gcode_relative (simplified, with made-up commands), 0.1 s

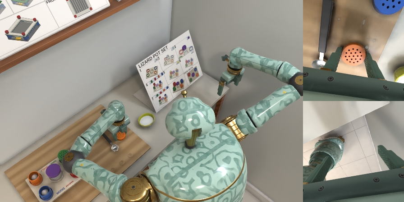R 305 -458 185, -1 1 -100, 0 -100 -1, 110. L 481 93 22, 0 0 -100, 16 -99 0, 53. Base. Camera -231 405 1199, 52 -37 -77, -58 -81 0

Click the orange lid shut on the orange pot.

T2 G91 G1 X0.0 Y0.0 Z0.0 A0.0 B0.0 C0.0 S19.5
